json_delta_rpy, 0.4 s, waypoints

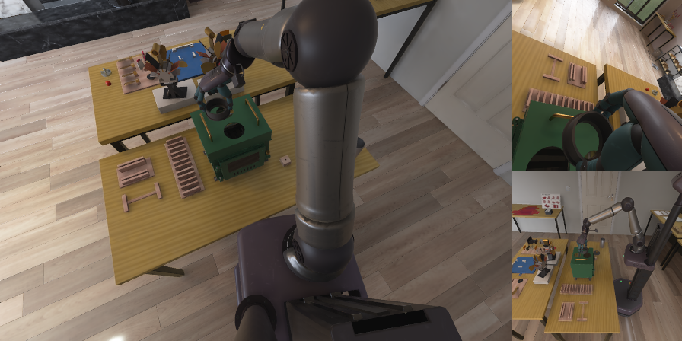R 532 199 357, -1 0 -100, 13 99 0, 68, tips 15 5 125, 24 87 125, 6 88 125, -10 42 56, -22 42 51. Base. Camera 6 145 881, 46 -7 -88, -14 -99 0

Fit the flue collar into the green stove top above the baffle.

{"arm": {"position": {"x": 78.3, "y": -17.5, "z": -54.9}, "rotation": {"roll": -0.2, "pitch": -0.5, "yaw": -6.2}, "grip": 0.56, "thumb": {"thumb_x": 0.8, "thumb_y": 21.7, "thumb_z": -1.2}, "index": {"index_x": -1.0, "index_y": -11.3, "index_z": -0.2}, "middle": {"middle_x": 0.0, "middle_y": -10.4, "middle_z": -1.2}, "ring": {"ring_x": -0.1, "ring_y": 0.3, "ring_z": -0.1}, "little": {"little_x": 0.4, "little_y": 0.0, "little_z": -0.1}}, "base": {"forward": 0.0, "left": -0.3, "turn_left": 0.0}}
